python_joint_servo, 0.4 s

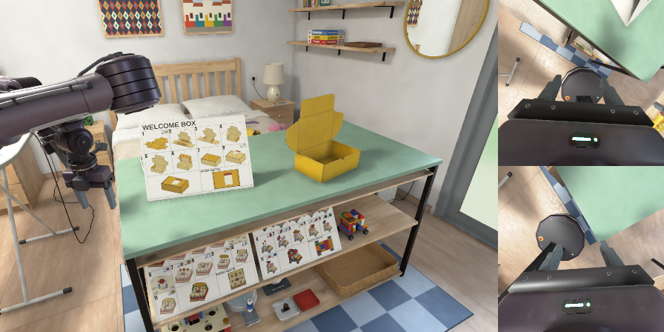R joints 101 32 -109 132 -71 -5 153, 312 -68 147, 6 4 -100, 58 -82 0, 73. L joints 98 69 -105 135 -70 -8 155, 362 211 161, 17 -18 -97, 0 -98 18, 74. Torso joints 761. Base. Camera 49 -843 613, 70 56 -45, 62 -79 -2
right.servo_j([1.768, 0.553, -1.910, 2.306, -1.243, -0.091, 2.676])
right.gripper.move(0.073)
left.servo_j([1.707, 1.210, -1.827, 2.356, -1.221, -0.137, 2.702])
left.gripper.move(0.074)
torso.move(0.761)
base.move(0.000, 0.000, 0.000)

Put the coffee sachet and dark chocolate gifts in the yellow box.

right.servo_j([1.765, 0.522, -1.906, 2.276, -1.247, -0.079, 2.677])
left.servo_j([1.701, 1.231, -1.833, 2.335, -1.208, -0.128, 2.661])
base.move(0.026, 0.041, -0.024)
